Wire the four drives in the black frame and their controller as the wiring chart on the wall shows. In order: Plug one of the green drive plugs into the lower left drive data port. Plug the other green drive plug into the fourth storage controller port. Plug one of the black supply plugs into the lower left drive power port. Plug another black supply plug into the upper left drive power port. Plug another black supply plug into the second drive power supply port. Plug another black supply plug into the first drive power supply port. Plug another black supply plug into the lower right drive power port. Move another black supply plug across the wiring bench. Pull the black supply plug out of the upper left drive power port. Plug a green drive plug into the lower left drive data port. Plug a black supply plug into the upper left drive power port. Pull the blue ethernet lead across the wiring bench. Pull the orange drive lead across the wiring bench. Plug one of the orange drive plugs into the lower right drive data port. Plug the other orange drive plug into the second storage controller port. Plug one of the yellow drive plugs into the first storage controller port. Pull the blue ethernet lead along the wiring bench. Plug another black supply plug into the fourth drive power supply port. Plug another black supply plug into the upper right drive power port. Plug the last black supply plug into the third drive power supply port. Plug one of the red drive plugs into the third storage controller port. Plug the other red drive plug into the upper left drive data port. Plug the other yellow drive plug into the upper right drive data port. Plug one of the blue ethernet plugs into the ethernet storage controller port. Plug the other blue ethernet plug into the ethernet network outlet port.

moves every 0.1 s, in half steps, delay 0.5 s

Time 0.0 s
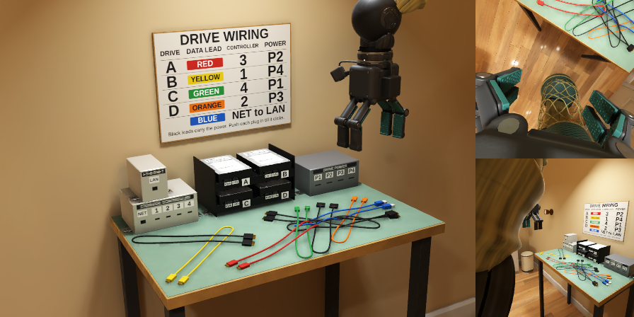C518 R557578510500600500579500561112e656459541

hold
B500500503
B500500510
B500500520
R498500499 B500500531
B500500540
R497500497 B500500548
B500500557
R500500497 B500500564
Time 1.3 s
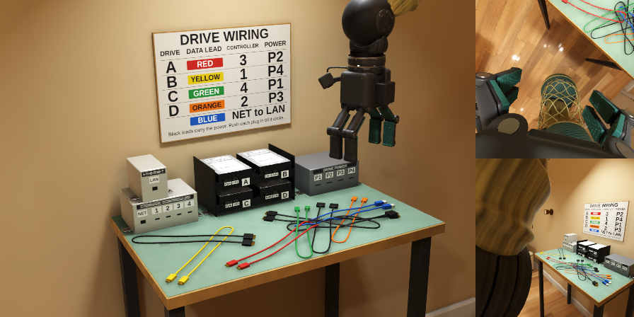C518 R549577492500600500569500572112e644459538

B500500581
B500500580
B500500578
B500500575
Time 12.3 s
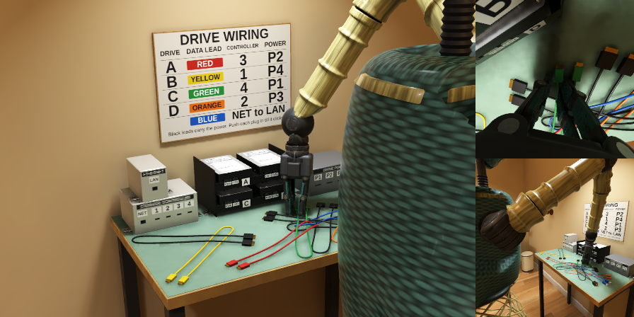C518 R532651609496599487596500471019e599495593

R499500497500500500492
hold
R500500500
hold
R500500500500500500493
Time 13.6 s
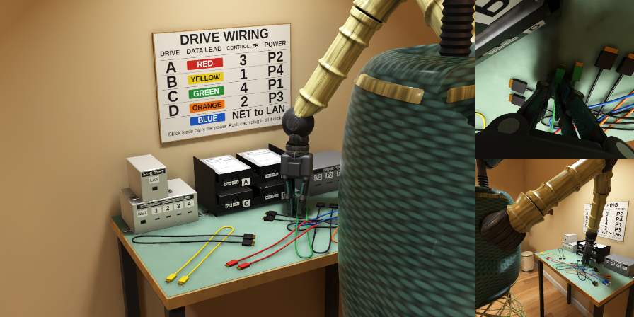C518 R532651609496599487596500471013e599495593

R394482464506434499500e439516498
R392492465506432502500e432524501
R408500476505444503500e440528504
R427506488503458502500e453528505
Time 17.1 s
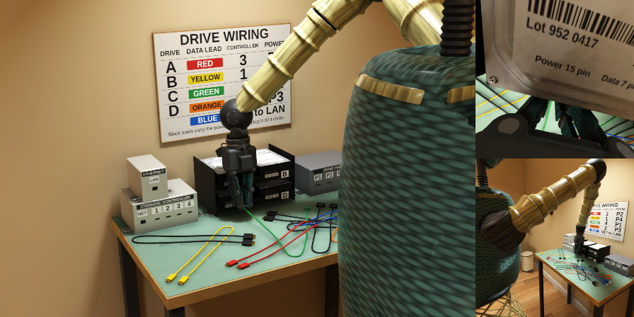C518 R496643606504600492591500541013e579503592

R500498500502500501506
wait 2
R501498498
R500490500
R500480500e510494499
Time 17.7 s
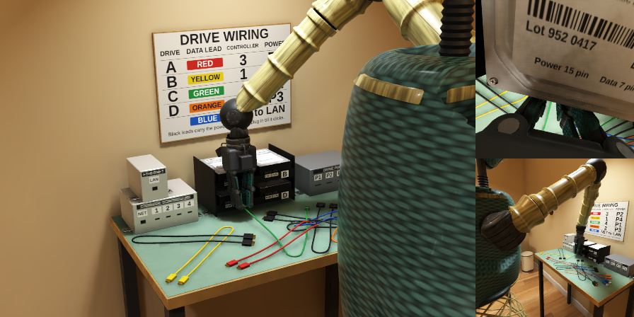C518 R496643606503600493591500541023e579503592

R499484497
R501496498
hold
hold
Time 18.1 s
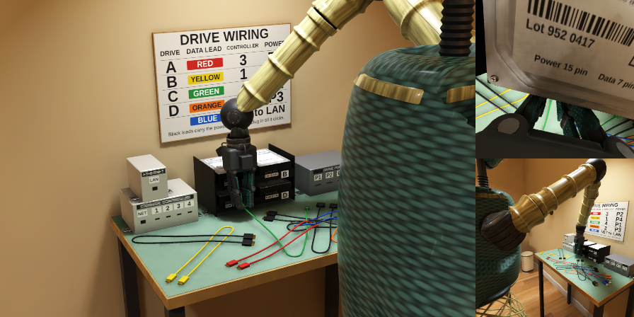C518 R496643606503600493591500541019e579502592

R514484485500502500500
R532470473500508500505
R563472477501522498500
R590490487501536498513e553454482
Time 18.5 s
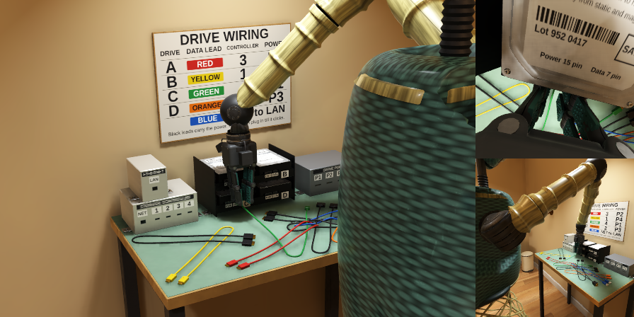C518 R496640606503600493591500541019e580501592

R604502506502546501500e561460487
R606508521502550501508e558466488
R604514527501550498500e548474488
R598522526501548498504e539482492
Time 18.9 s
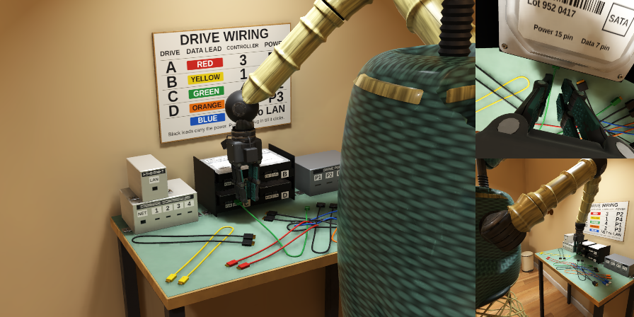C518 R501637603503600493593500537023e583497590

R578532523501540498500
R556536517501528498500
R531534508501516498500
R515526503501508498500
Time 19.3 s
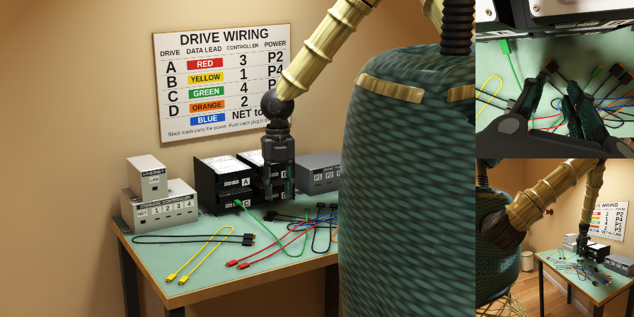C518 R523637605500600494600501503040e595488586

R506514502
R500504500500500500500
hold
hold
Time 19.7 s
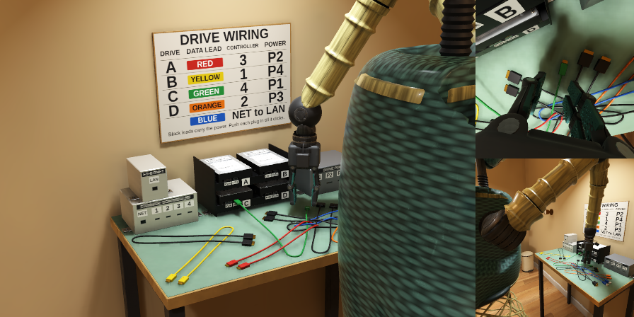C518 R539645609499600495597500477043e600486586

hold
hold
hold
hold
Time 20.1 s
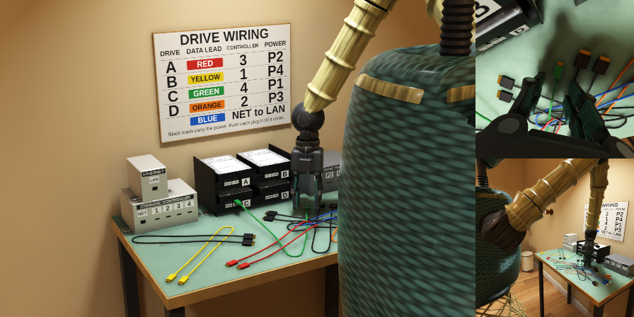C518 R540647609499600495597500475043e599487586

hold
R500502500500498500477
R501506503497492501500
R499510504497490501500
R501512503497492501500
R500510500
R499508497
R499508497
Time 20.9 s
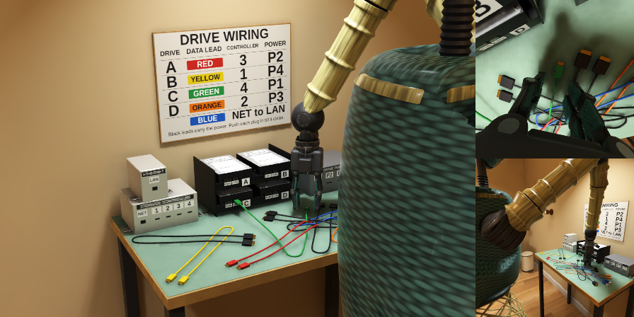C518 R540647609499600495597500475037e598488586

R500508500
R500506500
hold
hold
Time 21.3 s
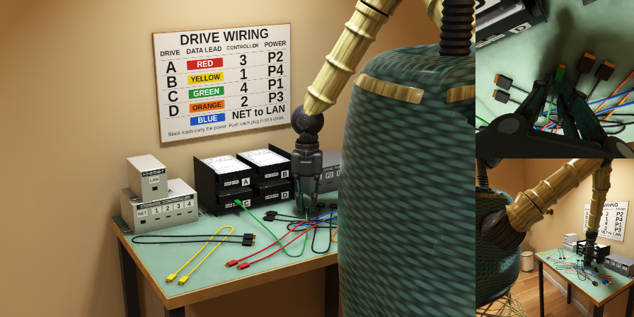C518 R540650610499600493598500481020e600491589

R500500500500500500487
hold
hold
hold
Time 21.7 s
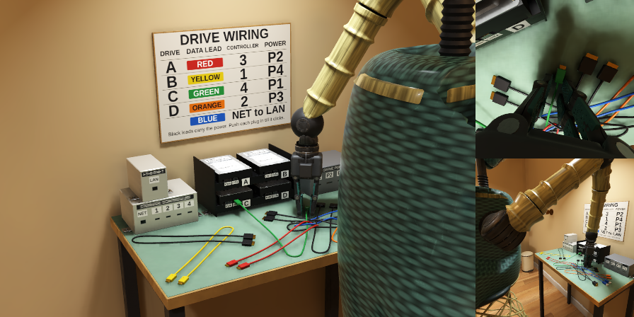C518 R540651610499600493598500481020e599492590

hold
hold
hold
hold
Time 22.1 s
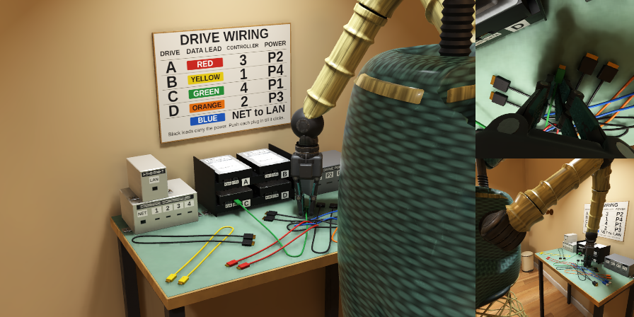C518 R540651610499600493598500481013e599492590

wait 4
R495472497500498500500
R483446494500496500500
R449440479500488500500
R414452468501478498500e466488483
R391474462501474498500
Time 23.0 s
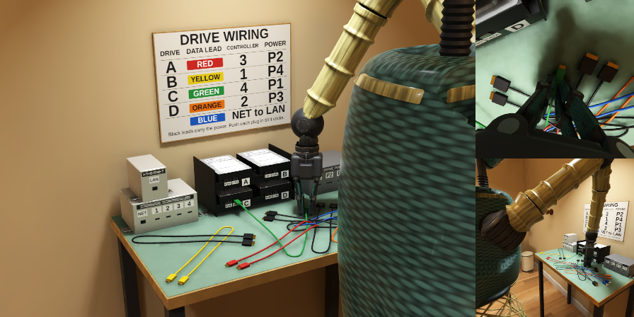C518 R540651610499600493598500481013e599492590

R384488458500472500500
R387496457501472503500e425518494
R385496456501470503500e427524495
R384500458502470501500e425528494
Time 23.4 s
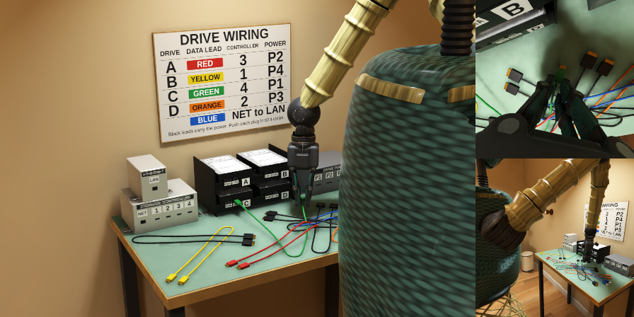C518 R535643608499600493599500485013e600487586

R383504460502472501500e422532492
R384508462501472503500e422538492
R386510466501472503500e425542494
R403514477501476503500e436544496
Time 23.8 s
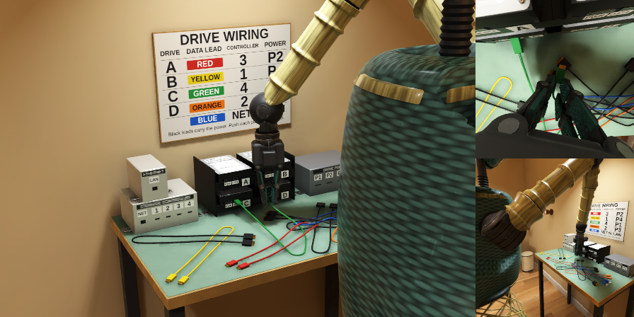C518 R511639599501600494600499506013e584489584

R422518487501482503500e449540498
R449518498501488503500e464534500
R469514504e479522503
R486510503502498501500
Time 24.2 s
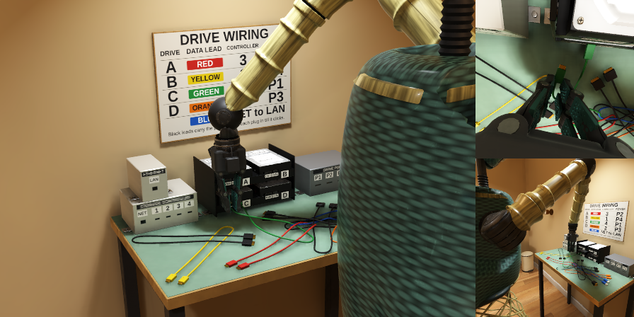C518 R485639590502600495596499528013e567496582

hold
R501500498
hold
hold
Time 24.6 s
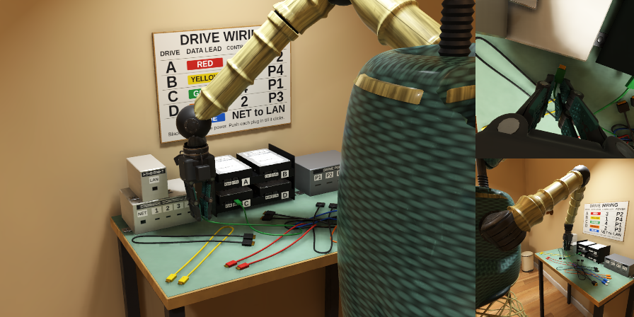C518 R468643587502600496591500541013e555504581

hold
hold
hold
hold
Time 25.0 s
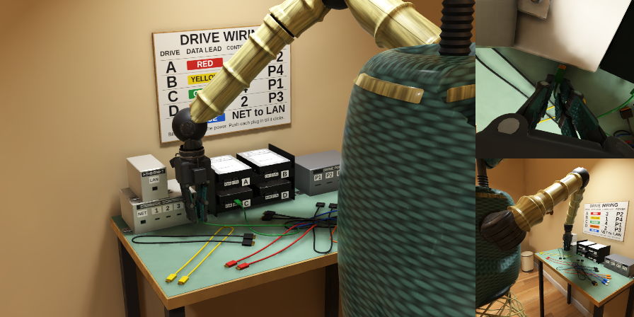C518 R466644588502600496591500542013e554506581

R498498506
R498496511499500502500
R498500511
R497504508
R495506504
R495504504
R497502505
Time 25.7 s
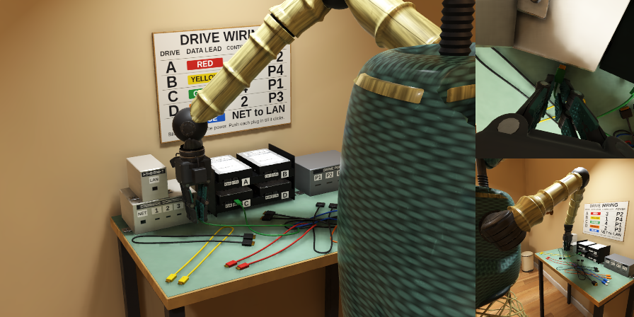C518 R466644588502600496591500542013e554506581

R499502509
R496502509
R495500511
R494500513
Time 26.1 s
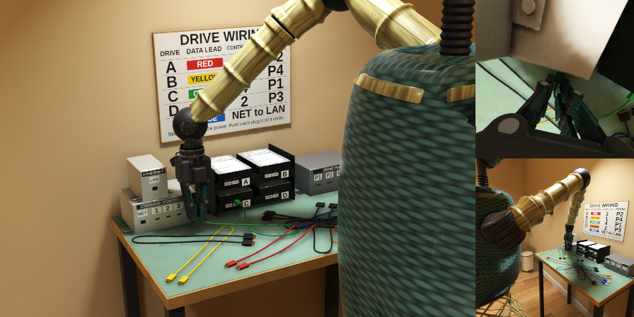C518 R466644590501600496591501542013e554507582

R495500516
R495500516502500501500
hold
hold
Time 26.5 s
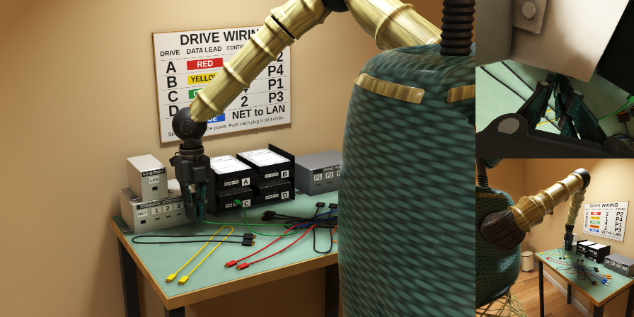C518 R466644591501600496591501542013e554508583

hold
R498500503
R500500500502500501510
R500498500502500501506
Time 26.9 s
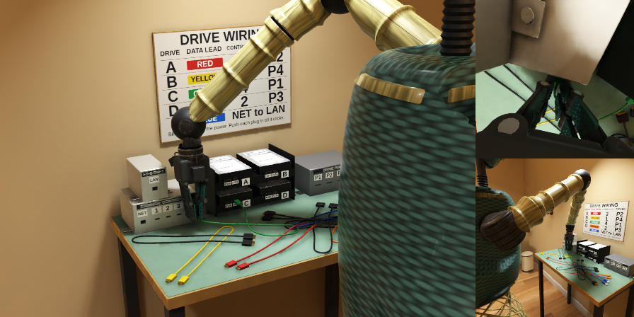C518 R465644591502600495590500543013e554509584

hold
hold
R501498498
R501490498
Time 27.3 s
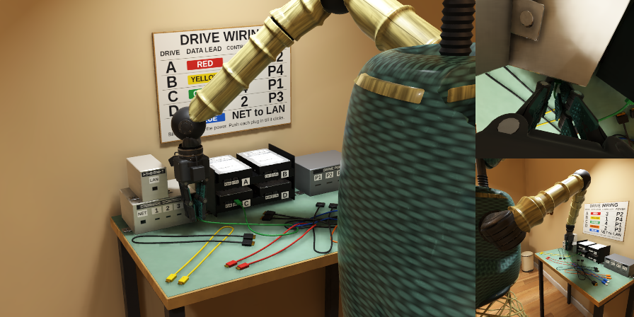C518 R465644592502600495591500543013e554509583

R500482500
R500486500
hold
R500500500
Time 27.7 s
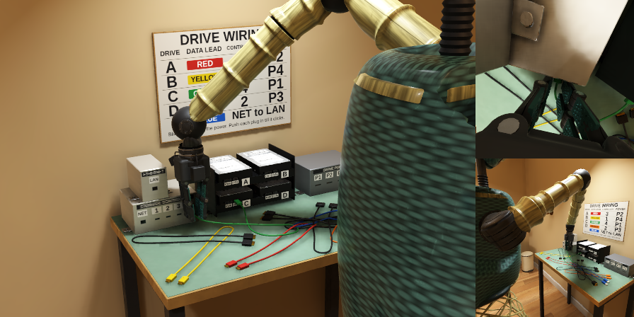C518 R465644592501600496591501542019e554508583

hold
R502496497
R518482483500496500500e517484499
R541470474500490500507e537466498
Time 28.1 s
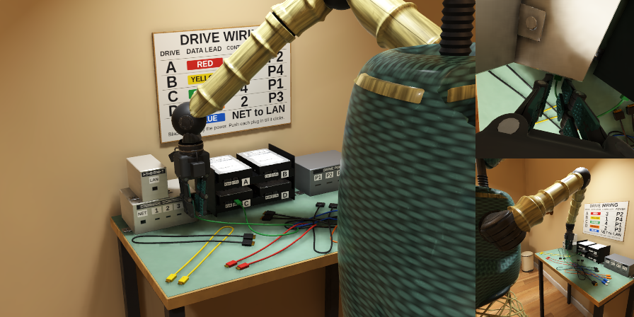C518 R465642592501600496591501543019e555506582

R578474486500472500500e564464511
R610490503500456500518e588474529
R623500523498448499500e604486542
R625506536498444499512e609496545
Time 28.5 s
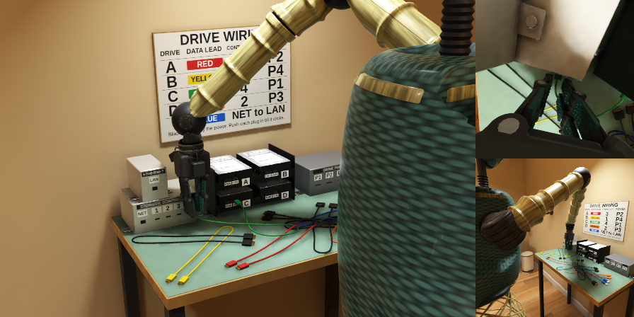C518 R466641591502600496590501543019e555506582

R622510539499444497500e612506544
R618518539499446497507e605514540
R598530533499454497500e582518532
R570536524501466498500e551520524
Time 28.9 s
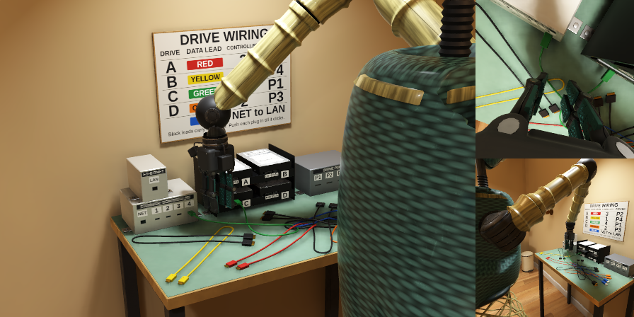C518 R484637589502600496577501563037e569499585

R542536516501480498500e524520518
R522528507501490498500e505514510
R508516503e498508503
R502506501500498500500e497502501
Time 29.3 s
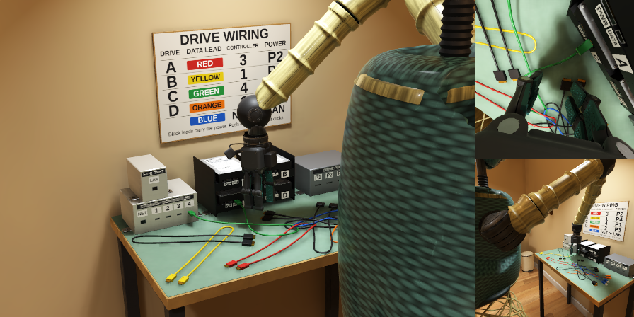C518 R510640598504600497546501589054e592499594

hold
hold
hold
hold
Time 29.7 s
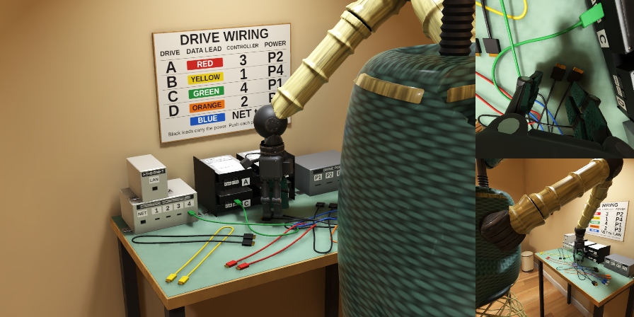C518 R518647600505600498533500594054e600503598

hold
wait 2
R502500497499502497476
R504502493497504493500
R505502492497506491500
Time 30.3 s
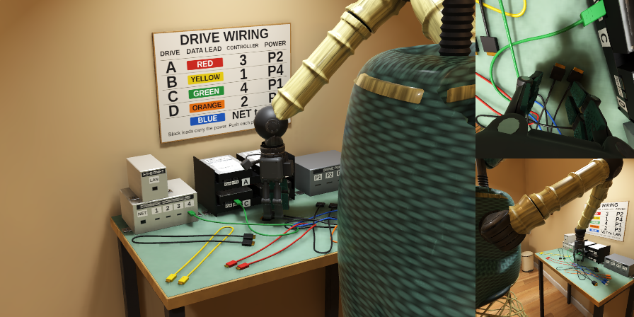C518 R518647600505600498533500594054e599504598

R508504491495506490500
R507504493497504491500
R503508495
R499510497
R500510500
R500510500
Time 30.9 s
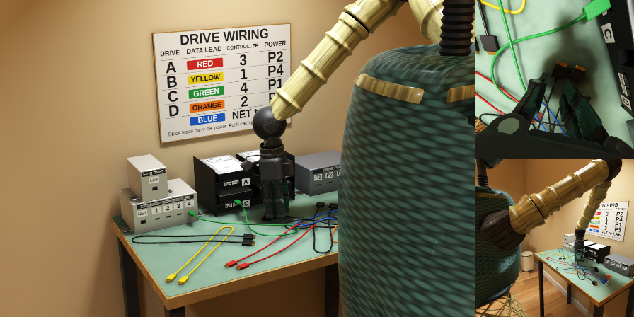C518 R519648599509600496536500593030e598504598

R500510500
R500508500
R500500500
hold
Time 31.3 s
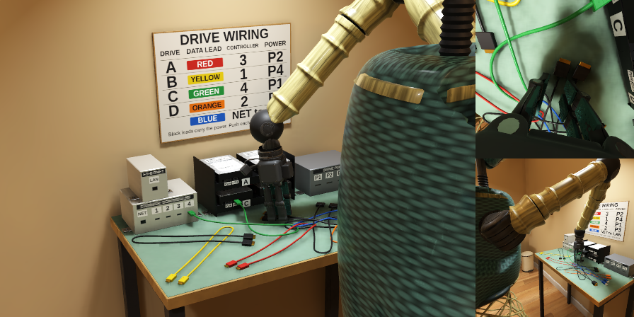C518 R520649598513599495537500593030e595505598

hold
hold
hold
hold
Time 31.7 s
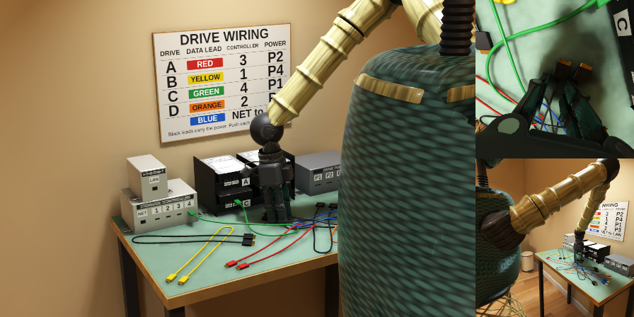C518 R520651598513599495537500593030e594506599

R492500502
R485498505
hold
R497496501500500500492
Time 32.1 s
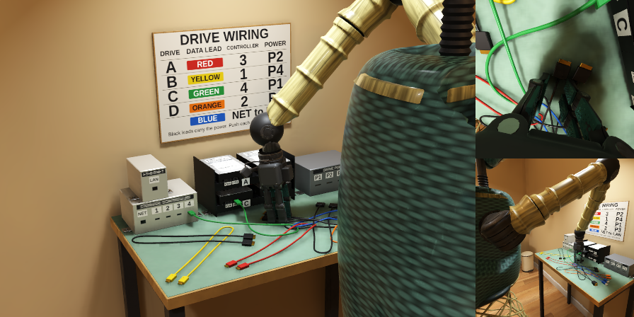C518 R520651599513599495537500593030e594506598

hold
hold
hold
R498500499500500500490
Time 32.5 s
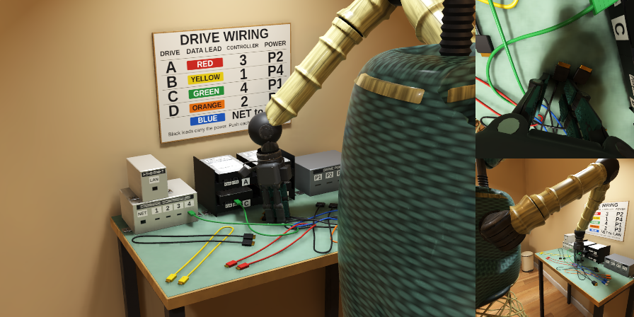C518 R519651599513599495537500593030e593506599

hold
hold
hold
hold
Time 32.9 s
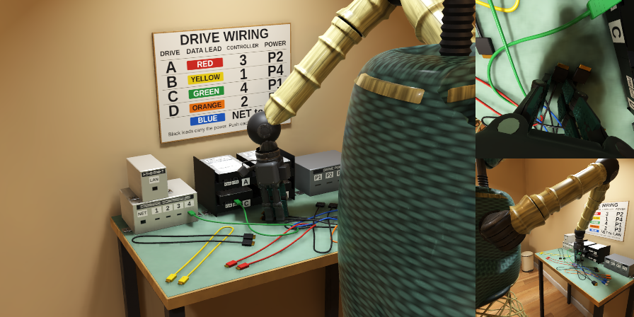C518 R518650599513599495537500593023e593506598

hold
R497472501500502500500
R491446499500508500500
R467440493500530500500e498472482
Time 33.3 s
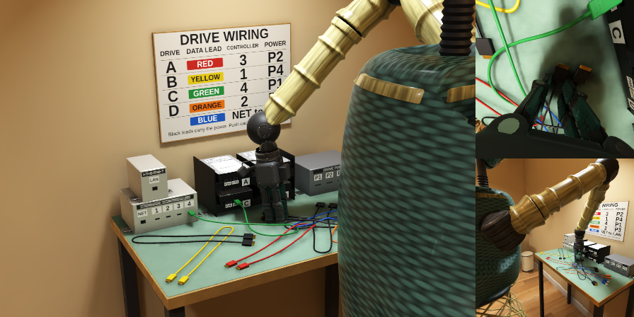C518 R518650599513599495537500593023e593506598

R440454489499552497500e469482482
R421474489499566497500e444492480
R417490489498570499500
R427502495498560499500
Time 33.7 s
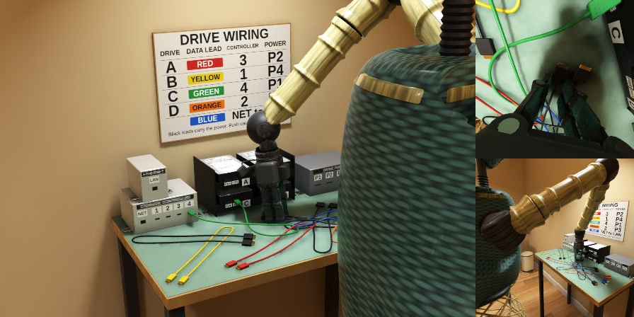C518 R518649599513599494538500593023e594505598

R439506506499546502500
R458512513499530502500
R477512514499518502500
R490508508
